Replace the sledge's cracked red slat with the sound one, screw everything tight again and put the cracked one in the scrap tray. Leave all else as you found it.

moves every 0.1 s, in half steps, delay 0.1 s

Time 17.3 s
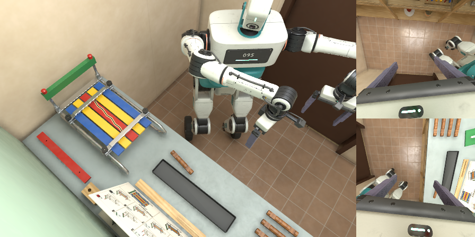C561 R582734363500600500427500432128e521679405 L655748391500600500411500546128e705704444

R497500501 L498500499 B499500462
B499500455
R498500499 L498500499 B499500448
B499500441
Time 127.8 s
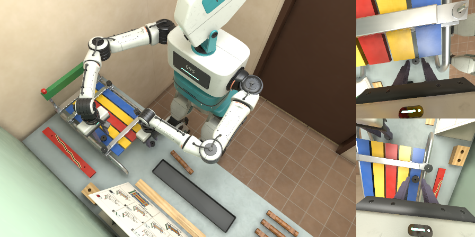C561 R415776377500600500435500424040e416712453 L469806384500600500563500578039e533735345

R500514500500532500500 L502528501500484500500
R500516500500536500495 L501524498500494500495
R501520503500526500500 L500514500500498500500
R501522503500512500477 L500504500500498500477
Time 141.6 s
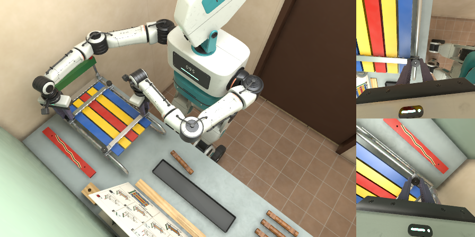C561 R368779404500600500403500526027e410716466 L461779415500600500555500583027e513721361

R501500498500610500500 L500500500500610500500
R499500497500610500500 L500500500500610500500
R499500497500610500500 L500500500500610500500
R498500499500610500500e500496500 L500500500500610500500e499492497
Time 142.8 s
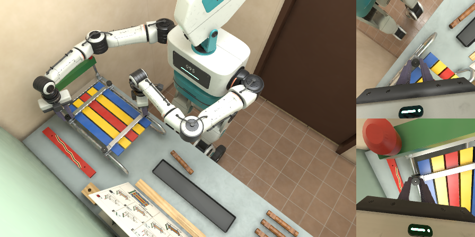C561 R368779404500600500589500546027e410716466 L461779415500600500516500401027e513719361

R500500500500572500509e501494498 L500500500500572500508
R500500500500536500500 L500500500500534500500e501496498
L500500500500512500500
R500500500498502499500
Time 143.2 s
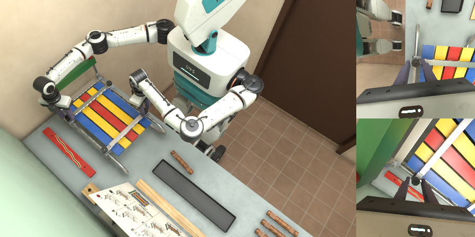C561 R368780404500600500598500482036e410715466 L461779415500600500453500412043e513719361

R500500500
hold
hold
hold
R500500500500454500500 L500500500500454500500
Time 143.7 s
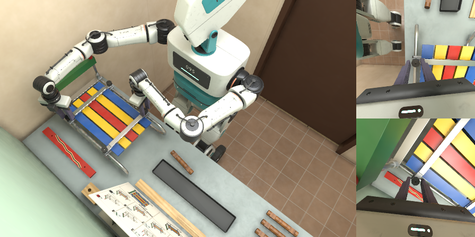C561 R368779404500600500598500481036e410715466 L461779415500600500451500413035e513719361

R500500500502408501500 L500500500500408500500
R500500500502392501500 L500500500500392500500
R500500500500390500500 L500500500500390500500e501496498
R500500500500390500500 L500500500500390500500
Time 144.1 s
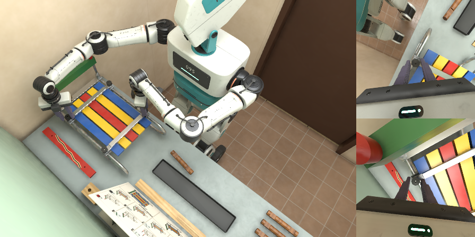C561 R368779404500600500594500535036e410716466 L461779415500600500504500400035e513720361

R500500500500390500500e499498497 L500500500500390500500
R500502500500390500500 L500500500500390500500
R500502500500390500500 L500500500500390500500
R500500500500390500500e501494498 L500502500500390500500
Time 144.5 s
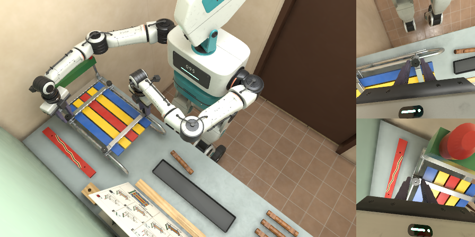C561 R368779404500600500546500589036e410716466 L461779414500600500570500428035e514719361

R500498500500390500500 L500500500500390500500
R500498500500390500500 L500498500500390500500e500500500
R500500500500390500500 L500500500500390500500
R500500500500390500500 L500502500501390498500
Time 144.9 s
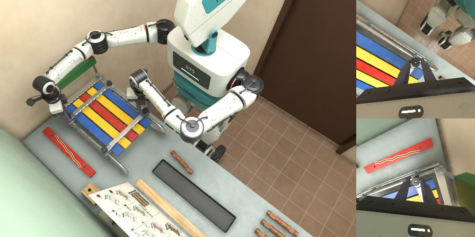C561 R368779404500600500465500594036e410716466 L461779414499600500600501504035e514720361

R500500500502390501500 L500500500501390498500e500498500
R500500500501390503500 L500498500500390500500
R500500500499390502500 L500500500500390500500
R499502502500390500500e500494500 L502500501501390498500
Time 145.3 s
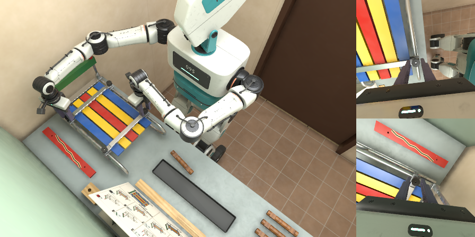C561 R368779404500600500404500527036e410716466 L461779414500600500556500583035e514720361

R500502500500390500500 L500500500501390498500
R501498498500390500500 L500500500500390500500e500498500
R500498500500390500500 L500500500500390500500
R500500500500390500500 L500500500500390500500
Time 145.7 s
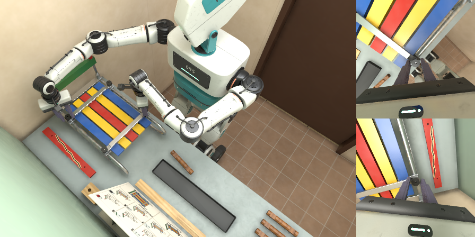C561 R368780404500600500410500456036e410715466 L461779414500600500486500599035e513721361

R500502500500390500500 L500502500500390500500
R500500500500390500500 L500500500500390500500e501496498
R500500500499390502500 L500500500500390500500
R500500500499390502500e498496504 L500500500500390500500
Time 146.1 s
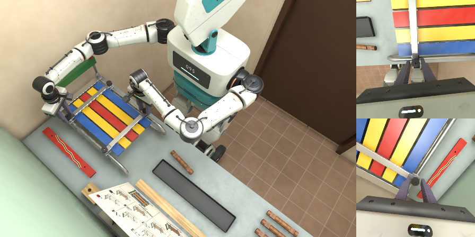C561 R368780404501600500483500401036e410716465 L461779415500600500412500547035e513721361

R500500500500396500484 L500500500500396500484
R500500500500428500500 L500500500500430500500
R500500500
R499500502500534500500 L500500500502534501500
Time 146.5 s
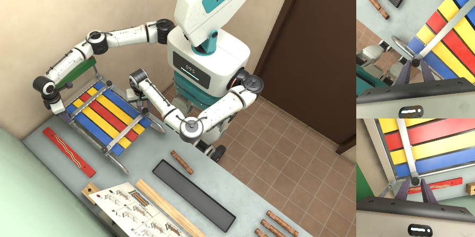C561 R368779404500600500552500415036e410716466 L461779414500600500402500478029e513721361

R500500500500586500500 L500500500502584501500
R500500500500608500500e500496500 L500500500500606500500
R500500500500610500500 L500500500500610500500
R501500498500610500500 L500500500500610500500
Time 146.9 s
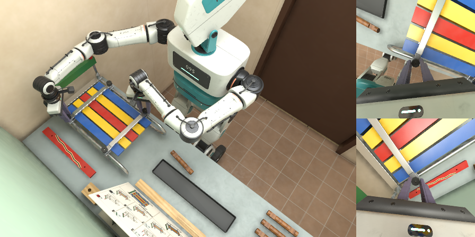C561 R368780404500600500504500400029e410716466 L461779414500600500404500527028e513722361

R501500498500610500500 L500500500500610500500
R501500498500610500500e500498500 L500500500500610500500e498492499
R500500500500610500500 L500500500500610500500
R501500498500610500500 L500500500500610500500
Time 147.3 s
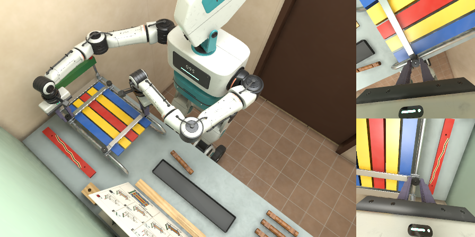C561 R368780404500600500429500430029e410716466 L461779414500600500455500589028e513721361

R501500498500610500500 L500500500500610500500
R501500498500610500500e502494501 L500500500500610500500
R501500498500610500500 L500500500500610500500
R501500498500610500500 L500500500500612500500e500492500
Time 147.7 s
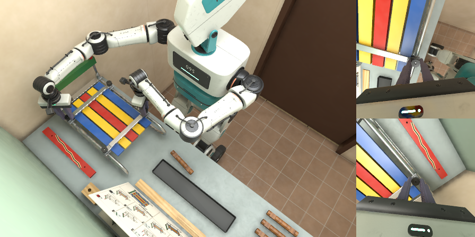C561 R368780404500600500400500506029e410716466 L461779415500600500536500593028e513721361

R501500498500610500500 L500500500500612500500
R501500498500610500500 L500500500500610500500
R501500498500610500500 L501500498500610500500
R500500500500610500500 L501500498500610500500
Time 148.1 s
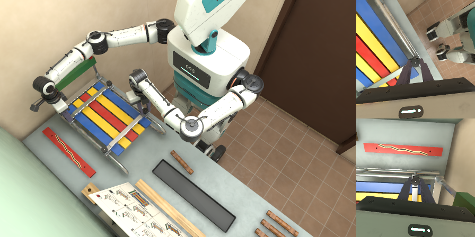C561 R368780404500600500437500578029e410716466 L461779415500600500594500535028e513720361

R500500500500610500500e500494500 L500500500500610500500
R500500500500610500500 L500500500500610500500e500496500
R500500500500610500500 L500500500500610500500
R500500500500610500500 L500500500500610500500
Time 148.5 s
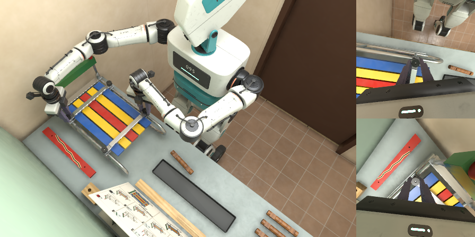C561 R368780404500600500516500599029e410715466 L461780415500600500589500454028e513720361

R500500500500610500500 L500500500500610500500
R500500500500610500500 L500500500500610500500e501492498
R500500500500610500500 L500500500500610500500
R500500500500610500500e500496500 L500500500500610500500
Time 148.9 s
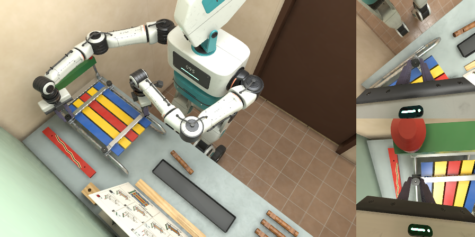C561 R368780404500600500584500555029e410716466 L461780415500600500526500403028e513719361

R500500500500604500514 L500500500500604500515
R500500500500572500507 L500500500500572500507
R500500500500534500500 L500500500500534500500
R500500500500512500500 L500500500500512500500
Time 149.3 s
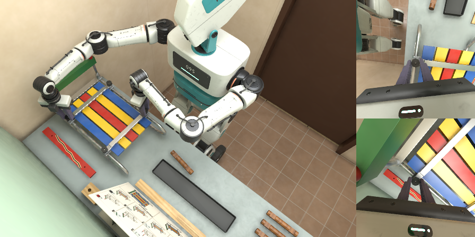C561 R368780404500600500600500491029e410716466 L461780414500600500460500408028e514719361

hold
hold
hold
hold
R500500500500454500500 L500500500500454500500
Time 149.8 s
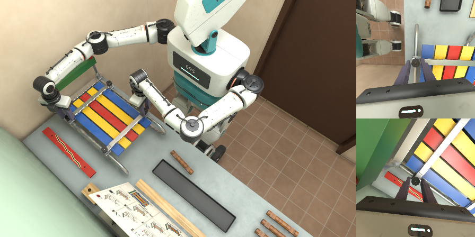C561 R368780404500600500598500481036e410716466 L461780414500600500451500413035e514719361

R500500500500408500500e500498500 L500500500500408500500
R500500500500390500500 L500500500500390500500
R500500500500390500500 L500500500500390500500
R500500500500390500500 L500500500500390500500e498498499
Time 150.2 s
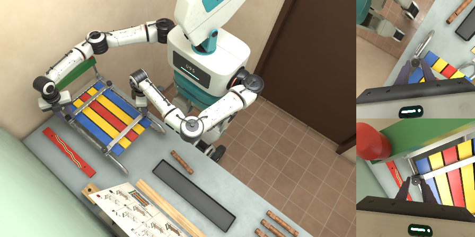C561 R368780404500600500593500536036e410716466 L461779414500600500504500400035e513719361

R500500500500390500500e501492498 L500500500500390500500
R500498500500390500500 L500500500500390500500
R500498500500390500500 L500498500500390500500
R500502500500390500500 L500500500500390500500
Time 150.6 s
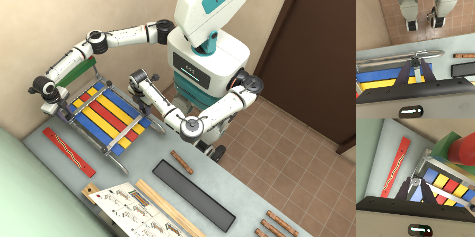C561 R368779404500600500526500596036e410715466 L461780414500600500583500445035e513719361

R500502500500390500500 L498500499500390500500
R500500500500390500500 L500500500500390500500e500498500
R500500500500390500500 L502500501500390500500
R500500500500390500500 L500500500500390500500
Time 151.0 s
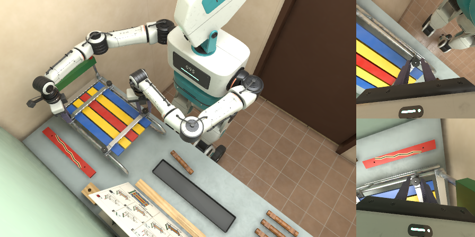C561 R368780404500600500446500584036e410716466 L461779414500600500597500525035e513720361

R500500500502390501500e503496499 L500500500500390500500
R500500500499390502500 L500500500500390500500e500498500
R500498500500390500500 L500500500500390500500
R500500500500390500500 L500500500500390500500
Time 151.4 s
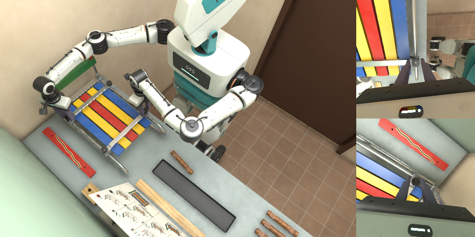C561 R368780404500600500404500527036e410716466 L461780414500600500556501583035e513720361

R501502498500390500500 L500500500503390499500
R500500500500390500500 L500500500502390501500e501498498
R499500502499390502500 L500500500500390500500
R500500500499390502500e498496504 L500500500500390500500
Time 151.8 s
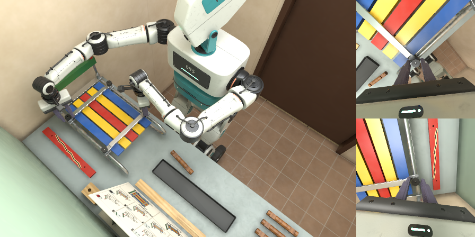C561 R368780404500600500422500438036e410716465 L461780414500600500466500594035e513721361

R500500500500390500500 L500500500500390500500
R500500500500390500500 L500500500500390500500
R500502500500390500500 L500500500500390500500
R498500499500390500500e503496499 L500500500502390501500
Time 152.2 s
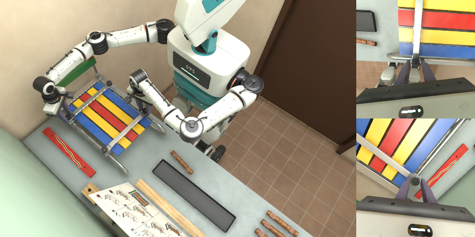C561 R368780404500600500483500401036e410716466 L461780414500600500412500547035e513721361

R500498500500396500484 L500500500502396501484e501500498
R500498500500430500500 L500500500500430500500
hold
R500502500500534500500 L500502500500534500500
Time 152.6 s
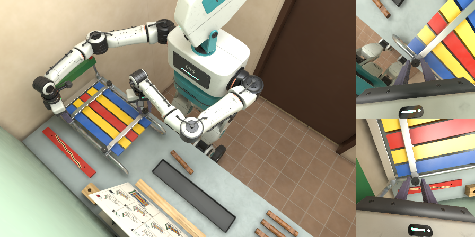C561 R368780404500600500553500415029e410716466 L461779415500600500403500476035e513721361

R500502500500584500500 L500500500500584500500
R500502500500606500500 L500500500500606500500
R500502500500610500500 L500500500500610500500
R500502500500610500500e500494500 L500500500500610500500
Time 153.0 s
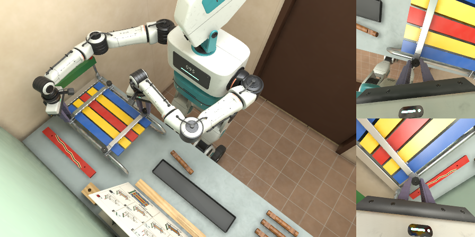C561 R368780404500600500495500400028e410716466 L461779415500600500407500537029e513722361

R501502498500610500500 L500500500500610500500e501490498
R501502498500610500500 L500500500500612500500
R501502498500610500500 L500500500500612500500
R501502498500610500500 L500500500500610500500
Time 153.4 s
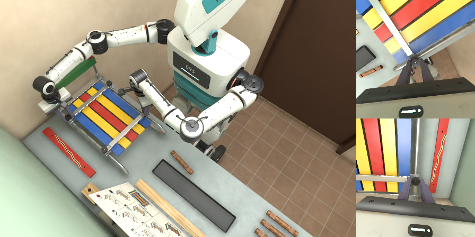C561 R368780404500600500429500429028e410715466 L461780415500600500456500590029e513721361

R501502498500610500500 L500500500500610500500
R501502498500610500500 L500500500500610500500
R501502498500610500500e499498502 L500500500500610500500e499492497
R501502498500610500500 L500500500500610500500
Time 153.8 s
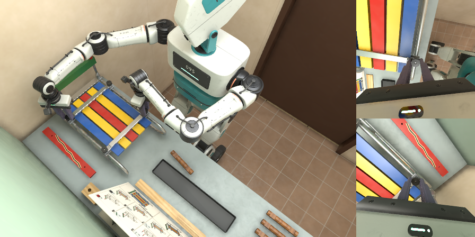C561 R368780404500600500401500515028e410716466 L461780414500600500546500589029e513721361

R501502498500610500500 L500500500500610500500
R500502500500610500500 L500500500500610500500
R500502500500610500500e500494500 L500500500500610500500
R500502500500610500500 L500500500500610500500
